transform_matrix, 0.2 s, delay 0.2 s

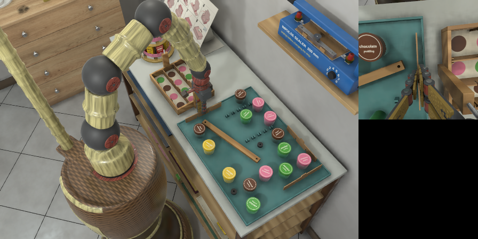R 511 -68 870, 1 0 -100, 44 90 0, 3. Base. Camera -272 -652 2199, 42 40 -82, 60 -80 -8
matrix: -0.900 0.435 0.006 0.511 0.435 0.900 -0.001 -0.068 -0.006 0.002 -1.000 0.870; gripper: 0.003
base: 0.000 0.000 0.000

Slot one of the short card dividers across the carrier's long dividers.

matrix: -0.900 0.435 0.006 0.511 0.435 0.900 -0.001 -0.067 -0.006 0.002 -1.000 0.879; gripper: 0.000
